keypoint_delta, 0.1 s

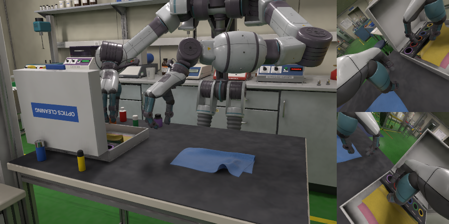R -211 253 969, -1 100 0, -7 0 -100, 40, tips 21 28 153, 30 88 155, 6 88 155. L -35 256 884, -1 100 -1, 76 1 65, 40, tips 21 -28 153, 30 -88 154, 6 -88 154. Base. Camera 377, -1 25 97, 100 3 0

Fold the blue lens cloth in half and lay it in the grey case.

R533501484494500495507500504t500500500i500500500m500500500 L532500481509500500493500505t500500500i500500500m500500500
